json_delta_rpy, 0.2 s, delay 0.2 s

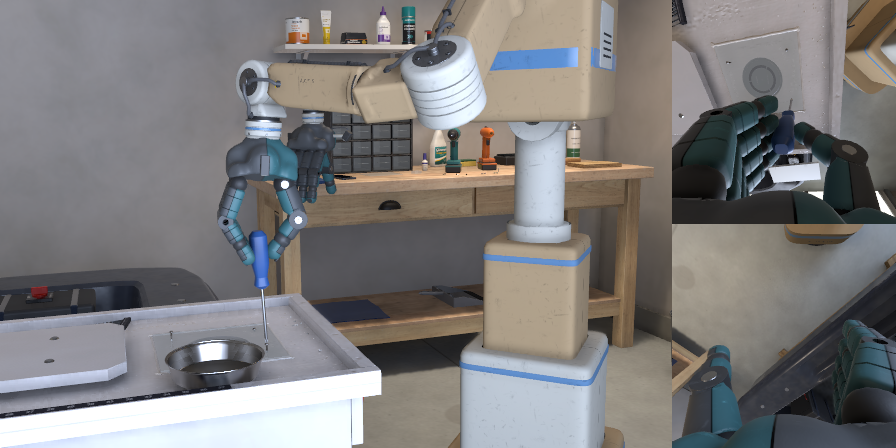R 661 -242 187, 0 0 -100, 0 100 0, 156, tips 0 -96 181, 43 93 184, 14 93 184, -14 93 184, -43 93 184. L 356 491 185, 5 6 -100, -79 -61 -8, 19, tips 0 27 179, 43 -19 184, 14 -19 184, -14 -19 184, -43 -18 184. Camera -326 1503 415, 46 -87 -16, -89 -47 -2

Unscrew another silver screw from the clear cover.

{"left": {"position": {"x": -1.9, "y": 1.8, "z": 0.1}, "rotation": {"roll": 0.3, "pitch": 0.1, "yaw": 23.7}, "grip": 0.03}}
